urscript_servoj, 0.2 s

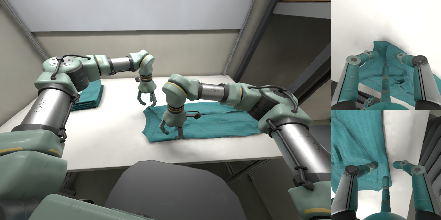R joints 89 9 -85 106 -129 117 80, 405 35 67, 0 -1 -100, -93 37 0, 40, tips 0 -28 147, 24 13 147, -24 14 147. L joints 100 31 -104 77 -111 102 8, 582 206 74, -2 1 -100, 100 -9 -2, 39, tips 0 28 147, 24 -14 147, -24 -14 147. Torso joints 262. Base. Camera 107 17 501, 70 13 -70, 19 -98 0
servoj([1.5521, 0.1540, -1.4853, 1.8532, -2.2512, 2.0431, 1.3907]) # right
rq_move(184) # right
set_thumb([0.000, -0.028, 0.147]) # right
set_index([0.024, 0.013, 0.147]) # right
set_middle([-0.024, 0.014, 0.147]) # right
servoj([1.7504, 0.5367, -1.8112, 1.3483, -1.9335, 1.7858, 0.1393]) # left
rq_move(185) # left
set_thumb([0.000, 0.028, 0.147]) # left
set_index([0.024, -0.014, 0.147]) # left
set_middle([-0.024, -0.014, 0.147]) # left
set_torso([0.262])
set_base([0.000, 0.000, 0.0000])

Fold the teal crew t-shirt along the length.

servoj([1.5390, -0.0044, -1.4861, 1.7398, -2.2777, 2.0374, 1.4714]) # right
set_index([0.024, 0.014, 0.147]) # right
set_middle([-0.024, 0.014, 0.146]) # right
servoj([1.7392, 0.5425, -1.8105, 1.3399, -1.9370, 1.7565, 0.0882]) # left
set_base([0.000, 0.000, -0.0003])
